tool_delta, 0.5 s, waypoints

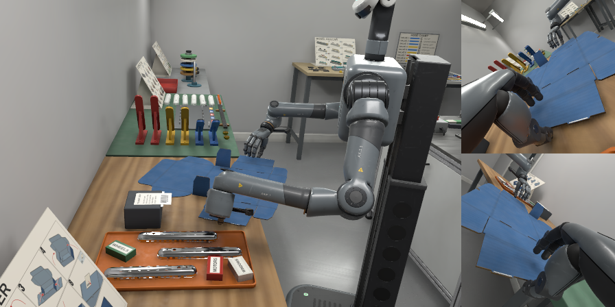R 149 668 1667, -25 90 -35, -52 -43 -74, 50, tips 17 13 124, 27 80 125, 6 80 125, -16 80 121. L 0 662 1131, -4 90 43, 7 43 -90, 49, tips 17 -14 123, 27 -80 125, 6 -80 125, -16 -81 121. Base. Camera 693, 2 37 93, 100 -5 0

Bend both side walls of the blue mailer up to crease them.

R505514507500500500491t500500500i500501500r500500500 L507487508500500500491t500501500i500500500m500500500r500500500 B500500500
